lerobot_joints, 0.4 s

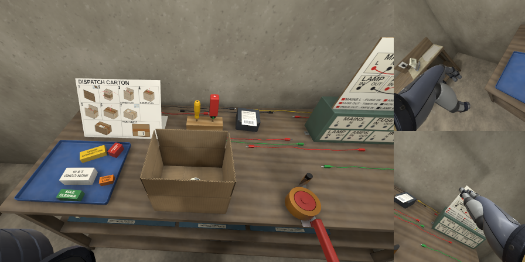R joints 28 101 -26 111 91 -20 10, 547 -430 425, 52 11 -85, 83 18 53, 30, tips 56 104 74, 27 144 97, 4 153 102, -18 145 97, -40 123 85. L joints 106 138 -82 86 73 -71 21, 71 797 318, 15 -7 -99, -29 -96 2, 66, tips 15 -6 125, 23 -87 126, 6 -87 125, -10 -41 66, -21 -39 60. Torso joints 781. Base. Head 16 46. Camera 128 23 694, 67 20 -71, 28 -96 0
{"right_j1.pos": 28.2, "right_j2.pos": 101.5, "right_j3.pos": -26.4, "right_j4.pos": 111.1, "right_j5.pos": 90.8, "right_j6.pos": -19.8, "right_j7.pos": 10.0, "right_grip.pos": 31, "right_thumb_x.pos": 55.7, "right_thumb_y.pos": 103.7, "right_thumb_z.pos": 74.1, "right_index_x.pos": 27.1, "right_index_y.pos": 143.6, "right_index_z.pos": 97.1, "right_middle_x.pos": 4.2, "right_middle_y.pos": 153.3, "right_middle_z.pos": 102.1, "right_ring_x.pos": -17.6, "right_ring_y.pos": 145.0, "right_ring_z.pos": 97.4, "right_little_x.pos": -40.0, "right_little_y.pos": 122.8, "right_little_z.pos": 85.2, "left_j1.pos": 105.7, "left_j2.pos": 138.3, "left_j3.pos": -81.7, "left_j4.pos": 85.9, "left_j5.pos": 73.4, "left_j6.pos": -71.0, "left_j7.pos": 20.8, "left_grip.pos": 69, "left_thumb_x.pos": 15.1, "left_thumb_y.pos": -6.3, "left_thumb_z.pos": 124.7, "left_index_x.pos": 23.3, "left_index_y.pos": -87.1, "left_index_z.pos": 125.6, "left_middle_x.pos": 5.8, "left_middle_y.pos": -87.5, "left_middle_z.pos": 125.1, "left_ring_x.pos": -9.5, "left_ring_y.pos": -40.6, "left_ring_z.pos": 66.3, "left_little_x.pos": -20.7, "left_little_y.pos": -39.3, "left_little_z.pos": 59.8, "t1.pos": 781.1, "forward.pos": 0.0, "left.pos": 0.0, "turn_left.pos": 0.0, "pan.pos": 16.4, "tilt.pos": 45.5}

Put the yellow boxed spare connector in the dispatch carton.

{"right_j1.pos": 28.2, "right_j2.pos": 101.5, "right_j3.pos": -26.5, "right_j4.pos": 111.0, "right_j5.pos": 91.1, "right_j6.pos": -19.8, "right_j7.pos": 9.7, "right_grip.pos": 31, "right_thumb_x.pos": 55.5, "right_thumb_y.pos": 103.9, "right_thumb_z.pos": 74.5, "right_index_x.pos": 26.9, "right_index_y.pos": 143.1, "right_index_z.pos": 97.2, "right_middle_x.pos": 4.3, "right_middle_y.pos": 153.0, "right_middle_z.pos": 102.4, "right_ring_x.pos": -17.5, "right_ring_y.pos": 144.7, "right_ring_z.pos": 97.6, "right_little_x.pos": -40.1, "right_little_y.pos": 122.7, "right_little_z.pos": 84.5, "left_j1.pos": 105.7, "left_j2.pos": 138.2, "left_j3.pos": -81.9, "left_j4.pos": 85.9, "left_j5.pos": 73.2, "left_j6.pos": -70.9, "left_j7.pos": 21.0, "left_grip.pos": 69, "left_thumb_x.pos": 15.1, "left_thumb_y.pos": -6.1, "left_thumb_z.pos": 124.7, "left_index_x.pos": 23.3, "left_index_y.pos": -87.0, "left_index_z.pos": 125.6, "left_middle_x.pos": 5.9, "left_middle_y.pos": -87.3, "left_middle_z.pos": 125.1, "left_ring_x.pos": -9.6, "left_ring_y.pos": -40.8, "left_ring_z.pos": 66.2, "left_little_x.pos": -20.8, "left_little_y.pos": -39.2, "left_little_z.pos": 60.0, "t1.pos": 781.1, "forward.pos": 0.2, "left.pos": -0.1, "turn_left.pos": -13.6, "pan.pos": 16.3, "tilt.pos": 45.6}
